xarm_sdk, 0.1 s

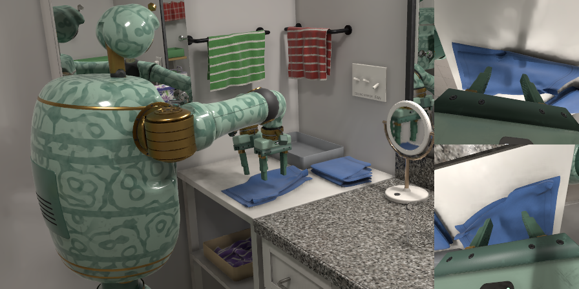R 567 32 927, 0 1 -100, -100 9 0, 63. L 578 137 915, -3 -25 -97, 100 -10 0, 62. Base. Camera -472 -1223 1508, 53 80 -28, 82 -57 -7
right.set_servo_cartesian([566.8, 31.6, 927.3, 179.9, 0.4, -95.1])
right.set_gripper_position(487)
left.set_servo_cartesian([577.8, 137.0, 915.2, -179.8, 14.3, 84.4])
left.set_gripper_position(482)
base.move(0.0, 0.0, 0.0)

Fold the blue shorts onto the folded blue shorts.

right.set_servo_cartesian([567.0, 32.9, 908.5, 180.1, 0.5, -95.0])
left.set_servo_cartesian([578.4, 137.1, 903.0, -179.9, 14.3, 84.4])
